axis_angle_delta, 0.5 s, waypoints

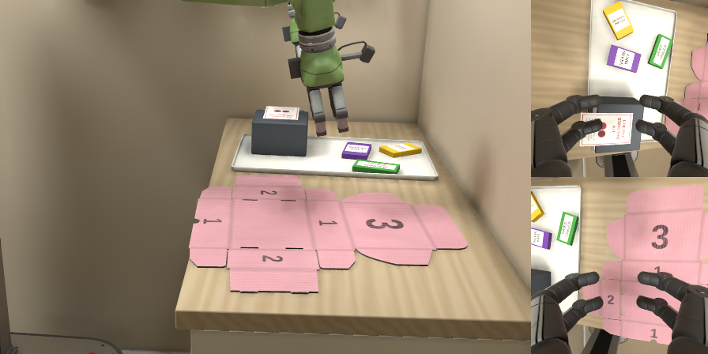R 703 -176 148, 18 19 -96, 12 -98 -17, 47, tips 18 -33 133, 18 31 130, -18 31 130, -18 -31 130. L 673 166 149, 22 -15 -96, 5 -98 17, 47, tips 18 33 134, 18 -30 130, -18 -30 130, -18 30 130. Base. Camera 672 -1382 481, -6 94 -34, 100 8 3

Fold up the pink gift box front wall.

right position: -0.1 0.2 0.1; rotation: -0.97 -0.23 -0.02 0.1; gripper: 4.8; thumb: 0.0 0.1 -0.2; index: 0.0 0.2 0.1; middle: 0.0 0.2 0.1; ring: 0.0 -0.2 0.1
left position: -0.1 0.2 0.0; rotation: -0.99 -0.17 -0.02 0.3; gripper: 4.8; thumb: 0.0 -0.1 -0.3; index: 0.0 -0.1 0.0; middle: 0.0 -0.1 0.0; ring: 0.0 0.1 0.0
base: 0.4 -4.1 0.0
